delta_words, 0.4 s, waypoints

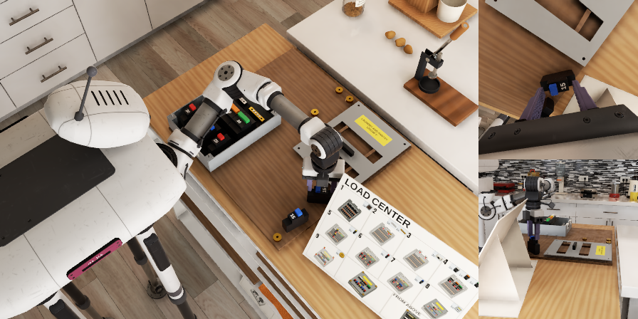R 151 1383 784, 1 100 0, 99 -1 -13, 54. Base. Camera 1476, -5 84 54, 100 6 0

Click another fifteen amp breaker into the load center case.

R down 20 tipaway 0 B500500500
